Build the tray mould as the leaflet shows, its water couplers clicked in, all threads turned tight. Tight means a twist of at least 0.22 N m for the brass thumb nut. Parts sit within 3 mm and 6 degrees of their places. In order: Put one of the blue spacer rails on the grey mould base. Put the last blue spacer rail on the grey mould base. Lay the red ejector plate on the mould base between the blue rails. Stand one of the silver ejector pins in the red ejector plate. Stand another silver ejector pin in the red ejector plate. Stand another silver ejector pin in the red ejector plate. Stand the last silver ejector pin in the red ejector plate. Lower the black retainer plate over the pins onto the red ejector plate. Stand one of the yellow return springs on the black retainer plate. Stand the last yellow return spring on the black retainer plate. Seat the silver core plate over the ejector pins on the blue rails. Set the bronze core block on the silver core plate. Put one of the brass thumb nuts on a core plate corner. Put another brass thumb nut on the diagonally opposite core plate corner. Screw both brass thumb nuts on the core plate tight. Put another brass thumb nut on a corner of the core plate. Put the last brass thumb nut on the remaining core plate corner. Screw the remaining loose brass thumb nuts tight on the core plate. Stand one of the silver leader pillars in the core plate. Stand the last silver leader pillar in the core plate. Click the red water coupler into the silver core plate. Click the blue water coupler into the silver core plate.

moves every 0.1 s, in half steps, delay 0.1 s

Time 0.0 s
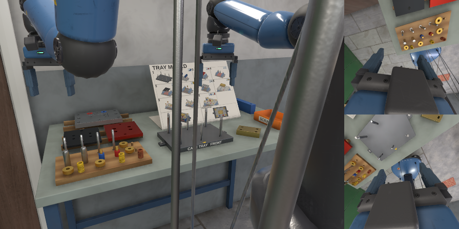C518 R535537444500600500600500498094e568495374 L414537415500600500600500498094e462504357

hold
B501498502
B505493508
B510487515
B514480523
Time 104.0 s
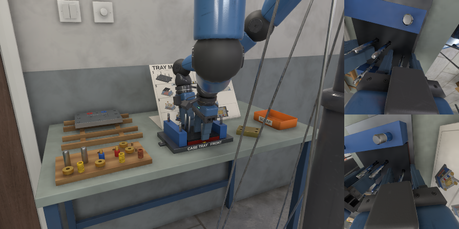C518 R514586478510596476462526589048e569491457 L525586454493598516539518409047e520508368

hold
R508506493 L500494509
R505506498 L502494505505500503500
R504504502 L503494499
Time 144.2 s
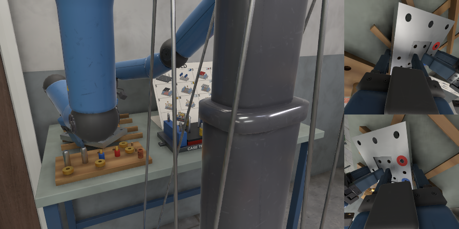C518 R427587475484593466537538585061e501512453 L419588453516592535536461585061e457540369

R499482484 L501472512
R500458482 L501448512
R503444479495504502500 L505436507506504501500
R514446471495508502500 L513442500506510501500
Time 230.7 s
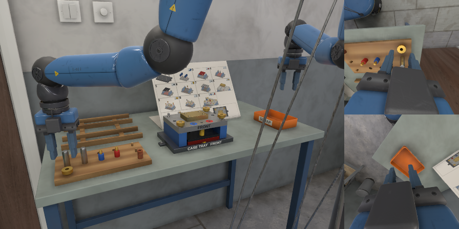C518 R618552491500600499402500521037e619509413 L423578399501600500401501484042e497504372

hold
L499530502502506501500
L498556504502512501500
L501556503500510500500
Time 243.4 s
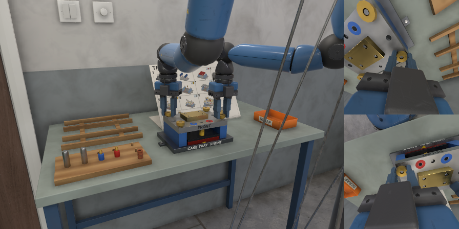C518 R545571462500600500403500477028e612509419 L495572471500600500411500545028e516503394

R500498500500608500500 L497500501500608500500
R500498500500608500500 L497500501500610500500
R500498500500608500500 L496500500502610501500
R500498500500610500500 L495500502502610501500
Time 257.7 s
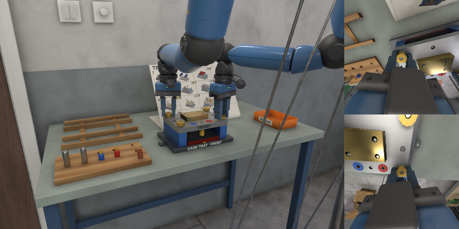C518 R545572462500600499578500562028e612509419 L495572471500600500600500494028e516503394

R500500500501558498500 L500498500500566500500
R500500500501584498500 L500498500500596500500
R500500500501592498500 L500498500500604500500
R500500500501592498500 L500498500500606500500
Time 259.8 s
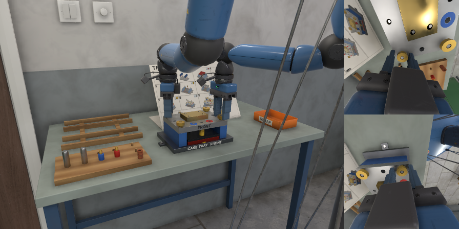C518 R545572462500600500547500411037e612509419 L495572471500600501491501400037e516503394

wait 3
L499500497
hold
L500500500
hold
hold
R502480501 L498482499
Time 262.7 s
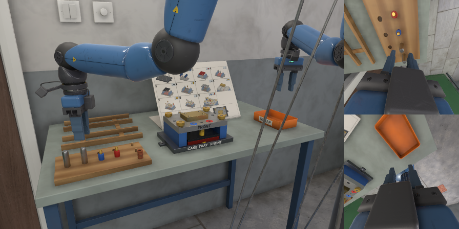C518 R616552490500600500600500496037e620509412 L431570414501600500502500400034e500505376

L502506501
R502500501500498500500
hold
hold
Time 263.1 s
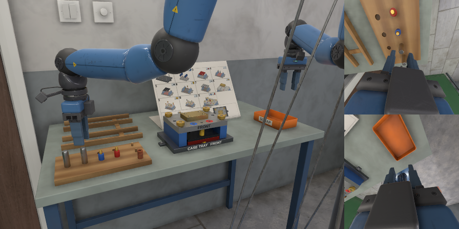C518 R619552491500600500600500502037e619509413 L430573414500600500502500400034e500505376

L500530500
L499560502
L499564502
L500548500500500500474
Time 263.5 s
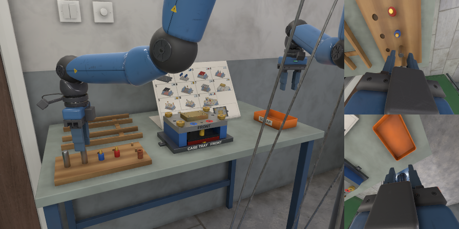C518 R619552491500600500600500502037e619509413 L430580414500600500502500400034e499504376

L500526500
L500510500
hold
hold
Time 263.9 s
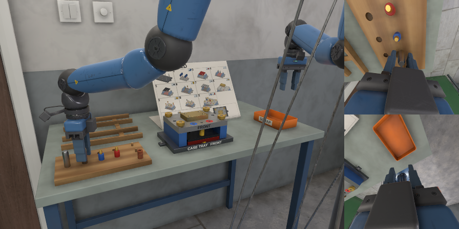C518 R619552492500600500600500502037e619509413 L430587414500600500502500400024e497504377

hold
hold
hold
L501468498
L503434499
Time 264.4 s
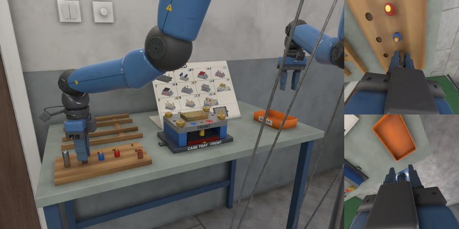C518 R619552492500600500600500502037e619509413 L430586414500600500502500400017e497504377

L509412504
L517402511
L533404518
L551416527
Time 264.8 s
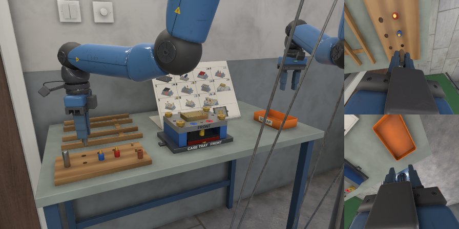C518 R619552491500600500600500502037e619509413 L433567416500600500502500400017e501505375

L568436538500498500500
L580456546501496498500
L589478550
L594492550501498498500
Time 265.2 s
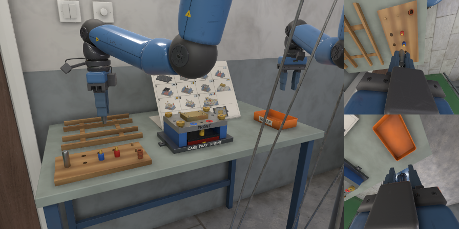C518 R619552491500600500600500502037e619509413 L448554424500600500504500400017e509507374

L595498553500496500500
L595500553
L595500553501498498500
L593500552501498498500
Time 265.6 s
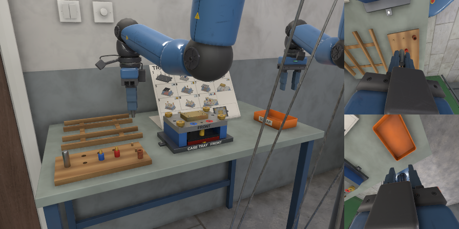C518 R619552491500600500600500502037e619509413 L469554435499600500506500400017e516508373

L593500552501496498500
L595500553
L595500553501498498500
L595500553501496498500
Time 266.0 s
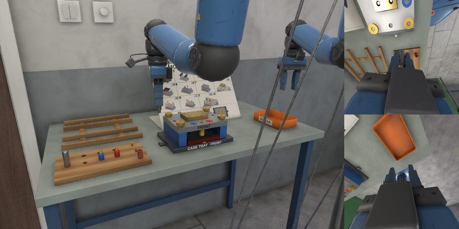C518 R619552491500600500600500502037e619509413 L489554446500600500508500400017e520509373

L594500554
L594500554500498500500
L595500553500498500500
L595500553501496498500
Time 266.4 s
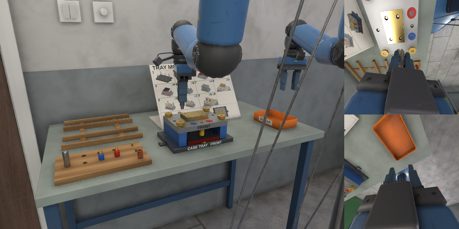C518 R619552491500600500600500502037e619509413 L510554458499600500510500401017e522508379

L595504553
L592508553501498498500
L584518547
L570528539500498500500
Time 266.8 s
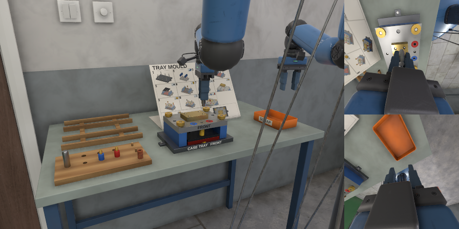C518 R619552491500600500600500502037e619509413 L530555469500600500512500401017e526506388

L545536526
L521536512
L505522503
hold
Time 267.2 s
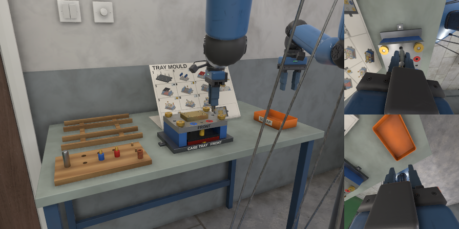C518 R619552492500600500600500502037e619509413 L539563473500600500513500401017e529504394

L500500500
hold
hold
L499504502
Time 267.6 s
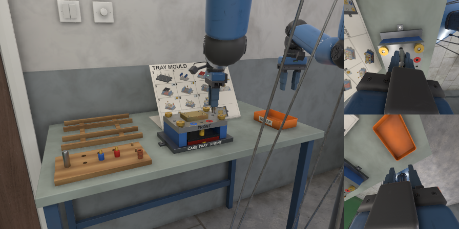C518 R619552491500600500600500502037e619509413 L539563473500600500513500401017e529504394

L499510502
L499514502
L499514502
L500518500
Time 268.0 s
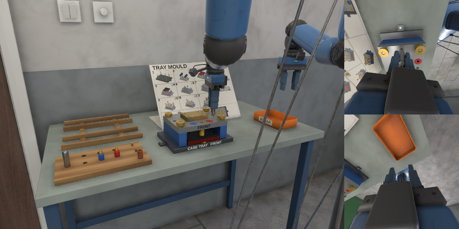C518 R619552492500600500600500502037e619509413 L538566474500600500513500401017e529503395

L501520498
L501512498
L500504500
hold
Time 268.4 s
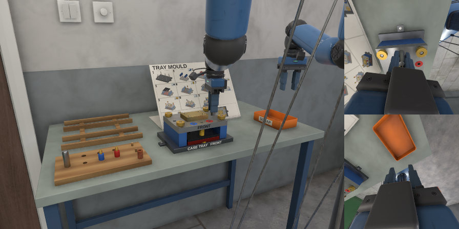C518 R619552491500600500600500502037e619509413 L538569474500600500513500401017e529503395

hold
L500500500500498500515
hold
L500498500
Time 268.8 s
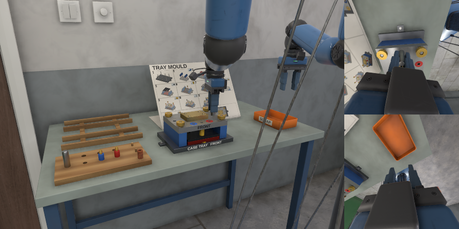C518 R619552491500600500600500502037e619509413 L538569474500600500514500401017e529503395

hold
hold
hold
hold
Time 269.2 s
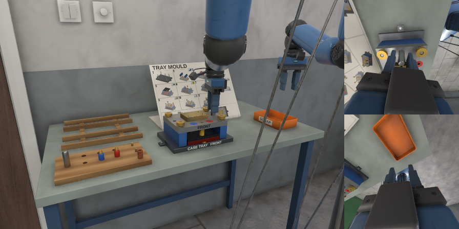C518 R619552491500600500600500502037e619509413 L538569474500600500514500401032e529503395

hold
L500474500
L500450500
L495452497
L486466491500500500503
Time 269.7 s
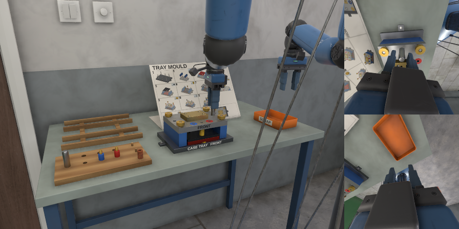C518 R619552492500600500600500502037e619509413 L538562474500600500514500401032e529503394

L460478476
L433486463
L415494454500502500500
L409498449
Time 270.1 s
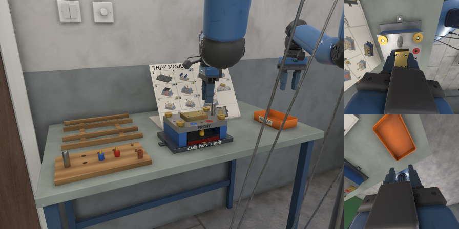C518 R619552492500600500600500502037e619509413 L528558468500600500514500401035e525506387

L405502447
L407502448
L409502449
L409504449
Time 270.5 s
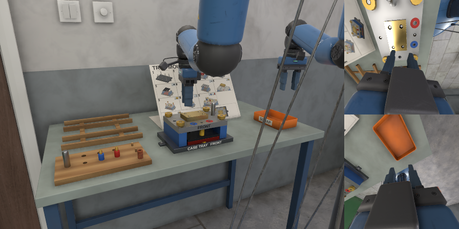C518 R619552491500600500600500502037e619509413 L507558457500600501513500401035e521508378

L406504450
L405504449499502502500
L406502450
L407502448
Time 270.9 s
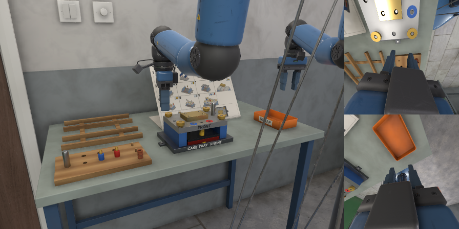C518 R619552491500600500600500502037e619509413 L489558447500600500512500401035e520509374

L407504448
L407504448
L406502450
L406502450
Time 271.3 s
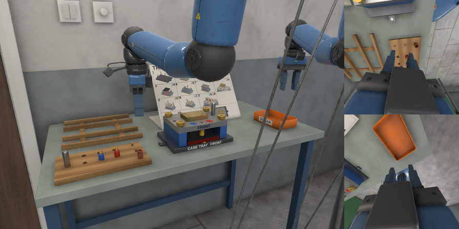C518 R619552491500600500600500502037e619509413 L469559436500600500512500401035e517509372

L406502452500502500500
L405504449
L405504449
L406504450
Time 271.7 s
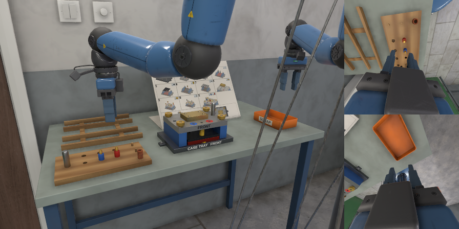C518 R619552491500600500600500502037e619509413 L448560425501600501511501401035e510507374

L406510450
L410518452
L423532458
L440544469499502502500
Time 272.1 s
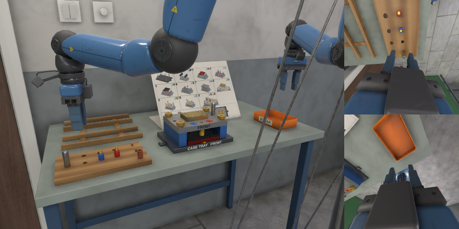C518 R619552491500600500600500502037e619509413 L428563414501600501511501401035e498504376

L465548481
L487542494499500502500
L497524501
hold
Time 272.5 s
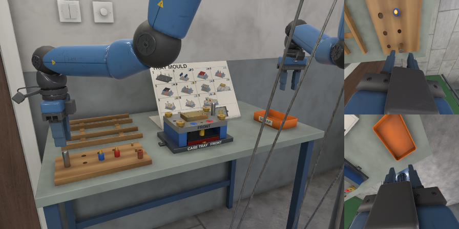C518 R619552491500600500600500502037e619509413 L419572409501600500511500401035e491502377

L502500501
hold
L500504500
L500530500
